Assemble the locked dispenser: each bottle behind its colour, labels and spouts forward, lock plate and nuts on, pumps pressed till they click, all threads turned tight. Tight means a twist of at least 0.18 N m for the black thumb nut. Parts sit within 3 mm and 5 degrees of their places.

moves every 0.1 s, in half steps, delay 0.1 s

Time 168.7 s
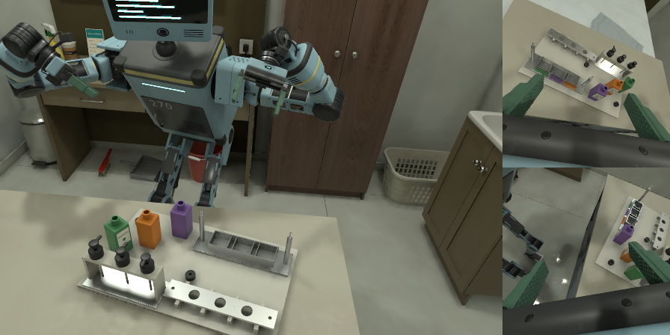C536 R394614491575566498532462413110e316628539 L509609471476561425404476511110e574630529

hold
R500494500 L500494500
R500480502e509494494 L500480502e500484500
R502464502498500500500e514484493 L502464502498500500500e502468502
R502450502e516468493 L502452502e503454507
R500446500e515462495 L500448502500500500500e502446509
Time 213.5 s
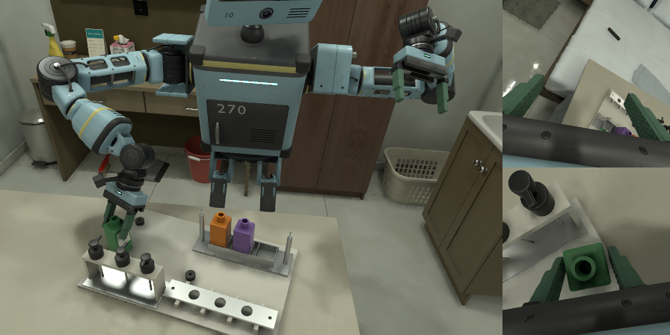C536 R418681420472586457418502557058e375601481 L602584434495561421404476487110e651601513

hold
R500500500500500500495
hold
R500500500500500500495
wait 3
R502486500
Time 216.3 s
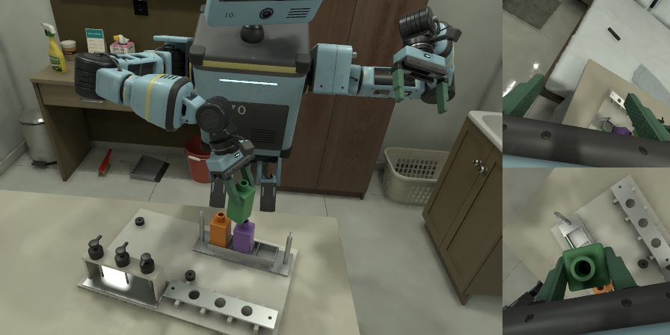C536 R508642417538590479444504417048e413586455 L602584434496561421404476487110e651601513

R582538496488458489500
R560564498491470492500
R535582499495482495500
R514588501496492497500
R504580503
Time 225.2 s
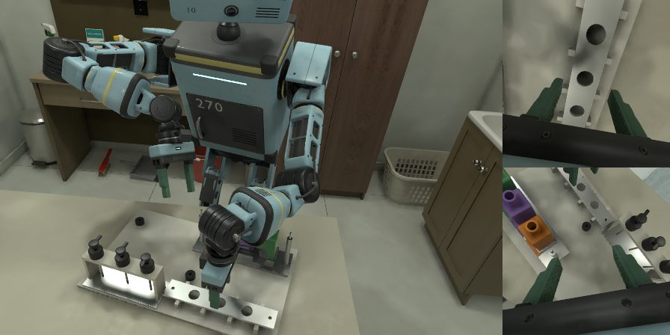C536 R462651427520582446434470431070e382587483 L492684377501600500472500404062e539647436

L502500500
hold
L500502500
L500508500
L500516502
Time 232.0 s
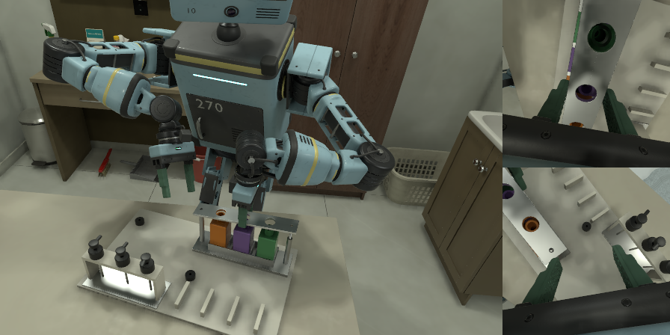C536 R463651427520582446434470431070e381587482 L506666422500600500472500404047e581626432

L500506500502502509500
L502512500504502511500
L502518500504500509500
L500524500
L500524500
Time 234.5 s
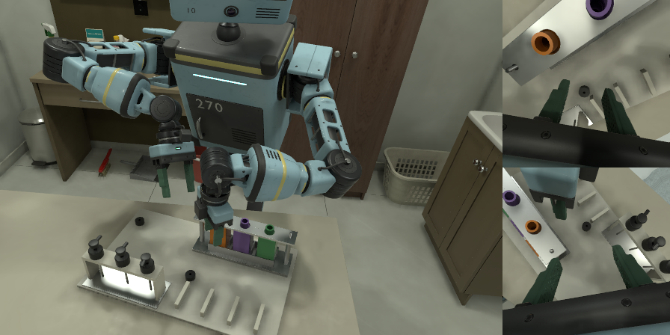C536 R462651427520582446434470431070e381587482 L484672407497600501552502415039e559631428

L448568465498442498500
L462554474498456498500
L475538483498472498500
L487518491498486500500
hold
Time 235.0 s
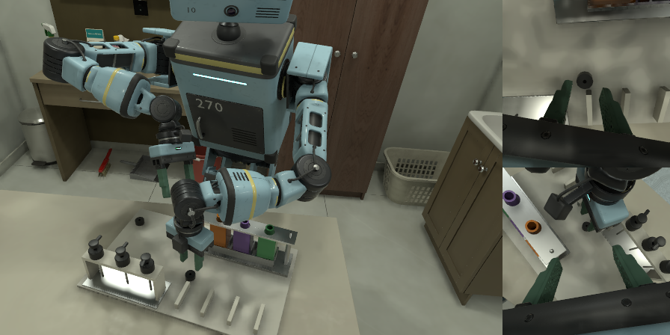C536 R462651427520582446434470431070e381587483 L472687400501600500585500447038e543635430

hold
hold
hold
hold
L500506500
L500516498
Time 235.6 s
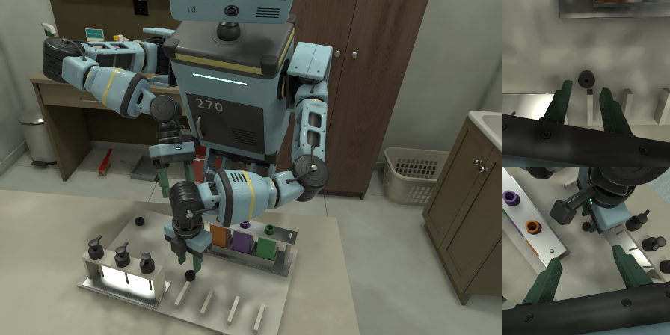C536 R463651427520582446434470431070e381587483 L472688399500600500586499449038e542636430

L500528498
L500536500
L500538500
L500534500
L500524500
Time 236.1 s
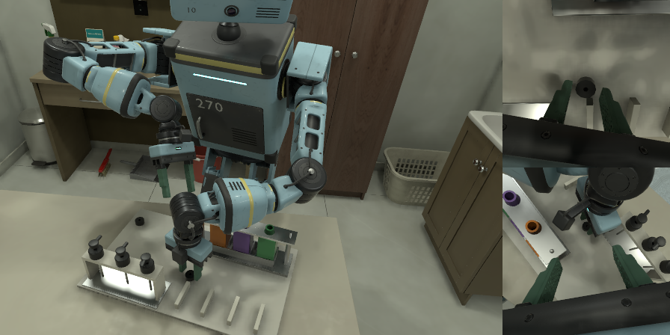C536 R463651427520582446434470431070e381587483 L472696399500600500586499449038e542639431

L500514500
hold
hold
L500500500498500500462
hold
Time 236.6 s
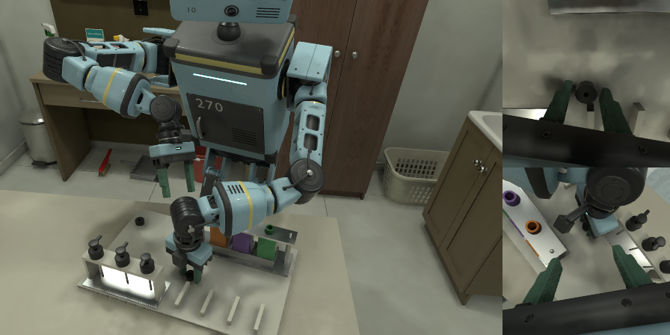C536 R463651427520582446434470431070e381587483 L472699399501600500586499449038e541640432

hold
hold
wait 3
R491512506503494505500 L502486500
R477526514508484512500 L506470501500496500500
R456544526514472521500 L520452504500482500500
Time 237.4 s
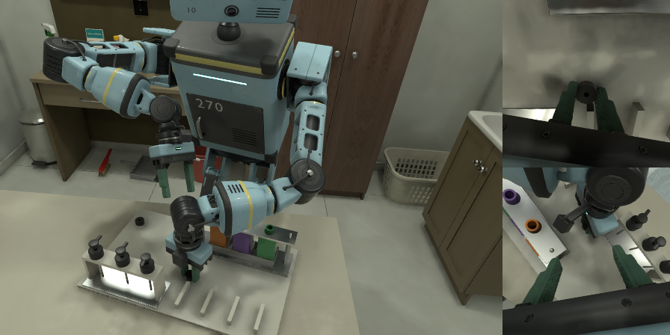C536 R462652428519583447435470430070e381587483 L472698399501600499586499449026e542640432

R440560535520462531500 L537442508502468500500
R433570539524454531500 L559440512502450500500e563486490
R428572540527450530495 L574442515500436500500
R426572542529448528500 L580444516500430500500
R428572542529448526500e488512508 L580444516502428498500e577482502
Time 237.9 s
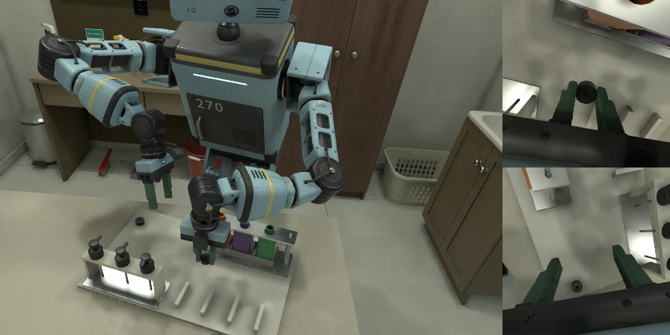C536 R446668437512594469473473407068e376589487 L484683402500600498599500483026e555637430

R430570543528448522495e491516504 L582444517502426498500e580466500
R435562538527450516500e491520504 L583446515500428500500e583454503
R449548528522462511495 L584452517500426500500e586454509
R467530520515476507500 L588458518502422500500e586454518
R486514509507488506495 L592466519502418500500e586466528
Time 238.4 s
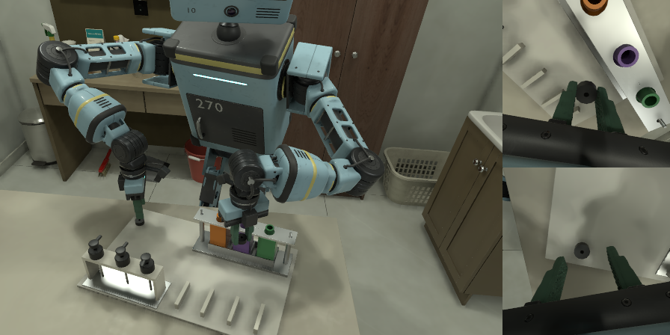C536 R428685446502600497519496402055e373593489 L506668406500600498587501549026e578628432

R496504501502496502500 L594474519502418500500e582478537
R500502500500500500495 L592482519502420498500e577484542
L584484517500424498500e571482543
R500500500500500500495 L561490512500444500500
L539496508500464500500
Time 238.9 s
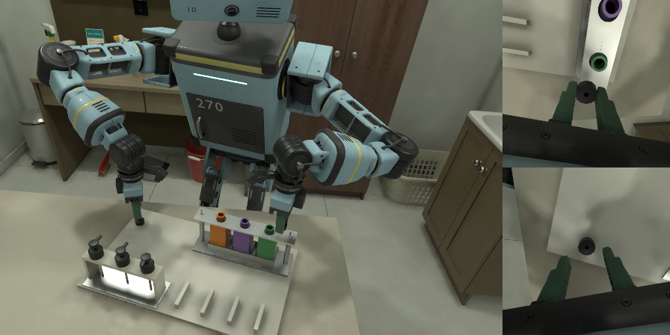C536 R426687448500600500525500403045e373594488 L531661412501600499530501595026e600621442

L518496502500482500500
hold
L500500500
hold
hold
R500506500
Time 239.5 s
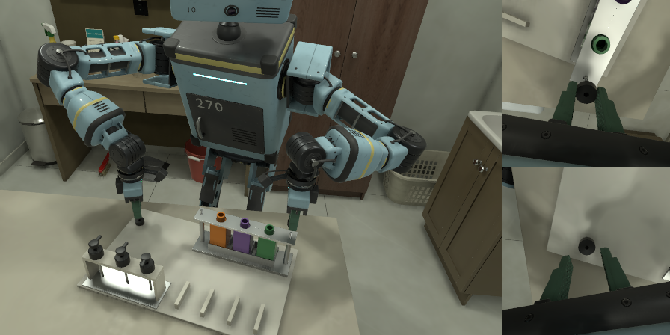C536 R426687448500600500525500403040e373594488 L536660413501600499513501599026e604620445

R500514500
R500528500
R500538498
R500538498
R502534500
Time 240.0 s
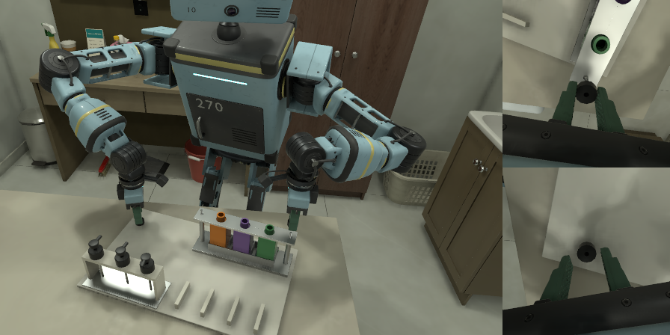C536 R426694447500600500525500403040e374598487 L536660413501600499513501599026e604620445

R502522500 L500500500
R500512500
hold
hold
R500500500500500500460
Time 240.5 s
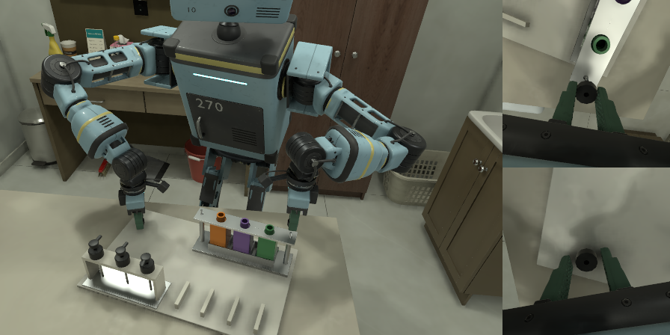C536 R426698447500600500525500403040e375601486 L536660413501600499513501599026e604620445

hold
hold
hold
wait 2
R502486498500498500500
R507472497500490500500
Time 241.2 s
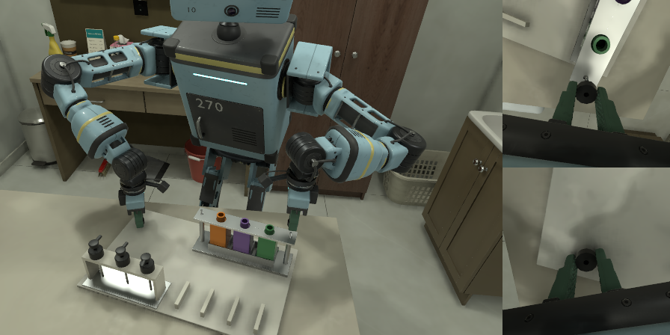C536 R426698447500600500525500403026e375601486 L536661413501600499513501599026e604620445

R522454492500472500500
R542444486500454500500
R559442479500434500500
R572444476500420500500e548470465
R577446475500414500500e554472464
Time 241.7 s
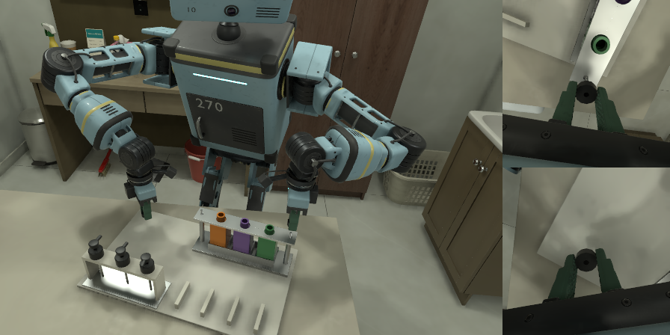C536 R435686445500600500556499417026e379595483 L536660413501600499513501599026e604620445

R577448473500412500500
R575446473500412500500
R574450476500414500500
R575448474500414500500
R575450474500412500500
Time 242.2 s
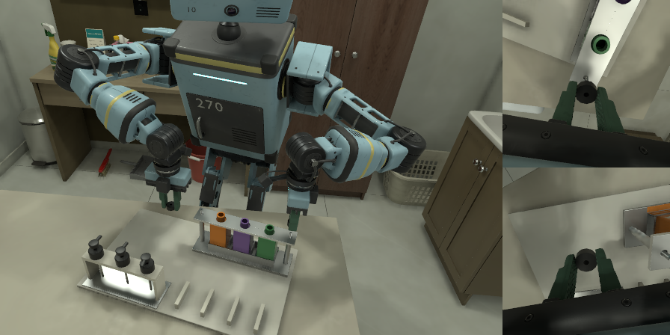C536 R456671438500600500599500484026e393590475 L536661413501600499513501599026e604620445

R573456474500416500500
R568464477500422500500e559492479
R550476484500440500500
R533486488500462500500
R513494495500482500500
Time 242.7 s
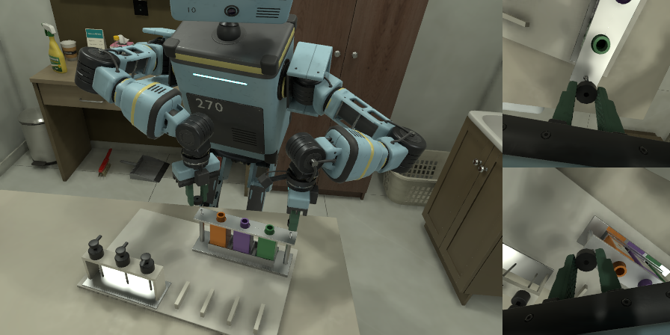C536 R474661432500600500584500554026e409588469 L536661413501600499513501599026e604620445

hold
hold
R500500500
R500502500500498500500
R500506500500492500500 L500506500500492500500
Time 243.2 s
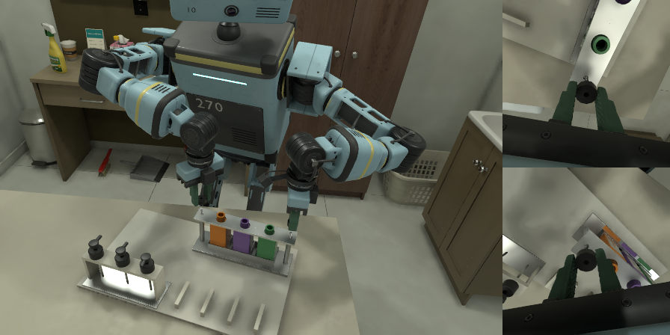C536 R476660431500600500580500560026e410588468 L536660413501600499513501599026e604620445

R500514500500484498500 L500514500500484500500
R500520500500474498500 L500522500502480500500
R500524500500470500500 L500526500502476500500
R500524500498480500500 L500524500500482500500
R500520500500490500500 L502520500500492500500
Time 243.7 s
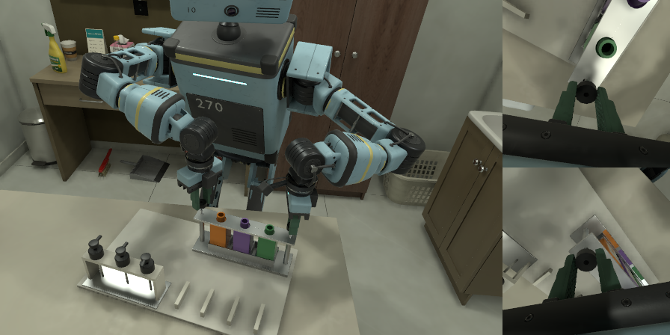C536 R476664431500600500568500574026e410592468 L536665413501600500499500600026e605622446

R498512500 L500514500500498500500
R500510500 L500508500
hold
hold
L500500500
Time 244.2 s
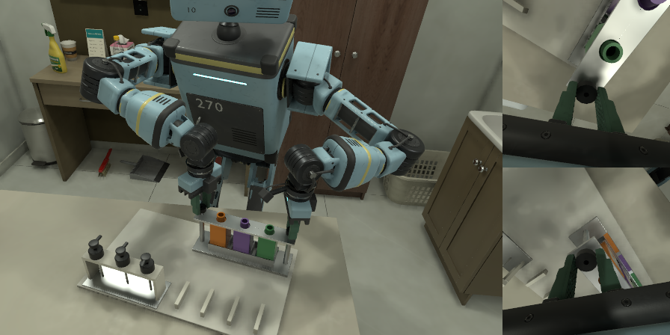C536 R476667431500600500564500577026e410594467 L536668413501600500495500600026e605623446

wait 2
R500504500 L500504500
R500506500 L500506500
R500506500 L500506500
R500506500500508500500 L500504500500508500500
R500504500500548500500 L500504500500544500500
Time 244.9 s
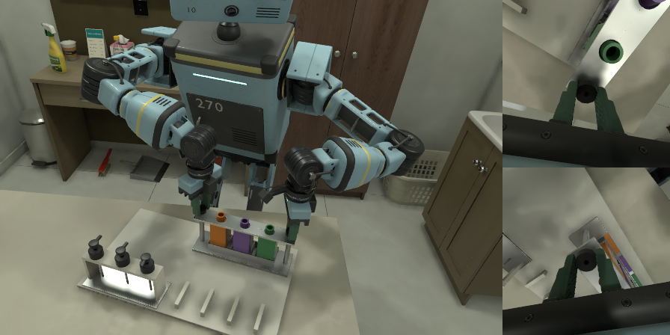C536 R476668431500600500565500576026e410594467 L536669413501600500496500600025e605623446

R500502500500590500500e504488501 L500504500500588500500
R500502500500610500500 L500504500500610500500
R500502500500614500500 L500504500500616500500
R500502500500614500500e506484501 L500504500500616500500e502490498
R500502500500614500500 L500504500500616500500
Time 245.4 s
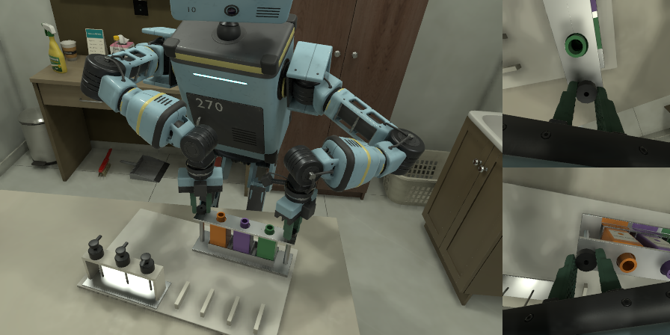C536 R476668431501600500600499499026e411592467 L536669413501600499573500568025e605623446

R500502500500614500500 L500504500500616500500
R500502500500614500500 L500504500500616500500
R500502500500614500500e512480500 L502504500500616500500
R500502500500614500500 L502506502500616500500
R500502500500616502500 L502506502500616500500e502492500
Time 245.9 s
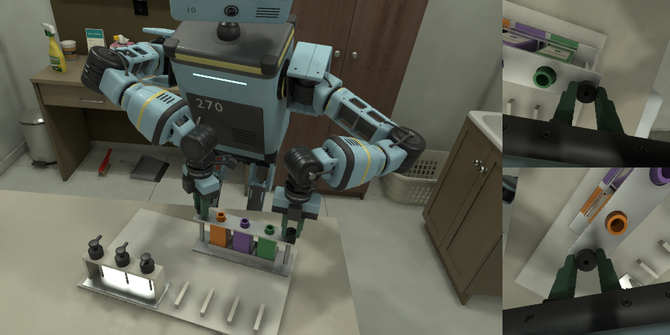C536 R476668431500600500547499412026e413587468 L536669413500600499595499468025e605621446

R500502500500616502500 L502506502500616500500
R500502500500614500500 L502506500500614500500
R500502500500614500500e514478503 L502506500500614498500
R500504502500612500500 L502506500500614498500
R500504502500614500500 L502506500500616500500
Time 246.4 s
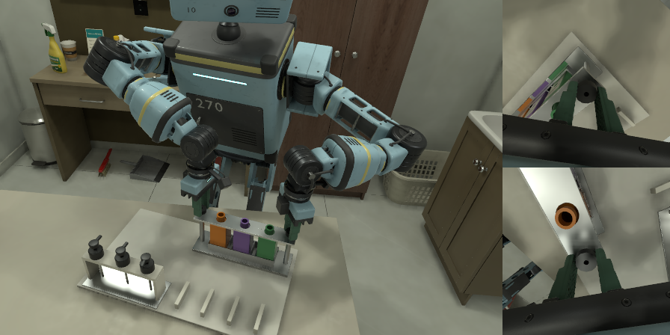C536 R476668431500600499445500417026e416582468 L536669413500600499517499402025e605620446

R500504502502616500500e524474505 L502506500500618500500e504490501
R500504502502614500500 L504506501500616500500
R500504502502614500500 L504506501500616500500
R500504502502614500500 L502506500500614500500
R500504502502614500500 L502506498500616500500
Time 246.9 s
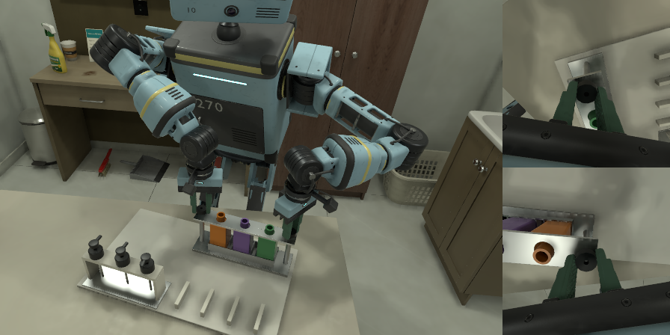C536 R476668431500600500400500510026e422575470 L536669413500600500421500439025e606618446

R500504502502612500500 L502506498500614500500
R500504502502608500500 L502506498500608500500e502492500
R502504502502602500500e511490504 L502506498500602500500
R502504502502600500500e498502500 L502506498500602500500
R500504502500598500500e498504498 L502506498500602500500
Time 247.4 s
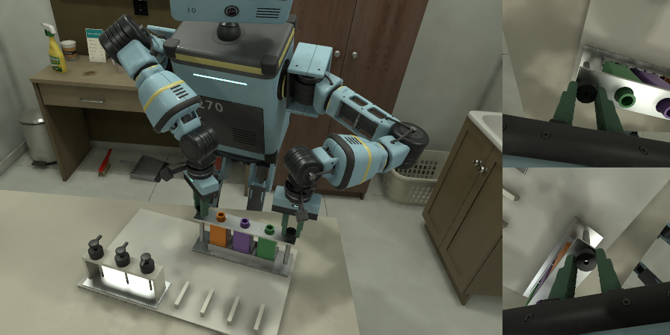C536 R476668431501600500456501590026e427570472 L536669413501600500406500534025e606617445

R500504502502580500500e500500500 L500506498500582500500
R500504502502542500500 L500506498500542500500
hold
hold
R502504502502452500510e469530490 L500506500500452500510
